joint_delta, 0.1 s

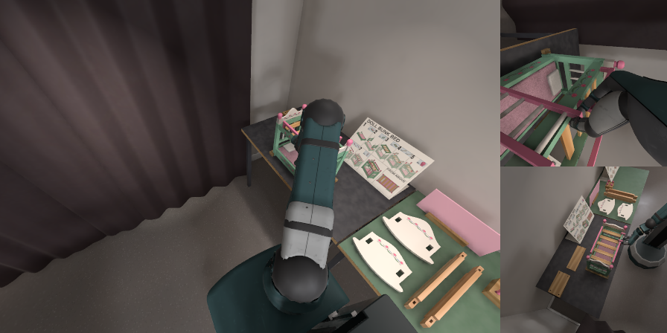R joints 40 56 94 -22 -63, 568 -459 296, 2 -71 -70, 99 9 -7, 1, tips 15 34 124, 16 55 126, 7 45 64. Torso joints 883. Base. Camera 9 138 1050, 57 -29 -77, -45 -89 0

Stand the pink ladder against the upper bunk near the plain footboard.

R500506500494500499t500506498i501495499m500500500 B500500500
